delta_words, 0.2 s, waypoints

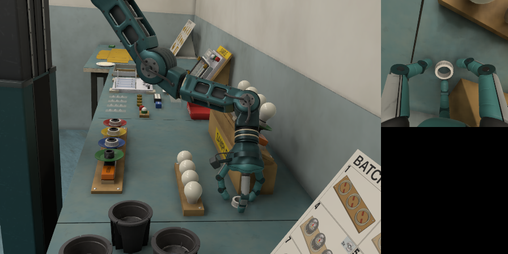R 163 503 856, 0 100 0, 1 0 100, 57, tips 0 -37 153, 31 18 152, -32 18 153. Base. Camera 1318, 2 34 94, 100 -7 0

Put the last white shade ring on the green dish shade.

R right 0 cw 1 close 6t500506500i495497500m505497500 B500500500
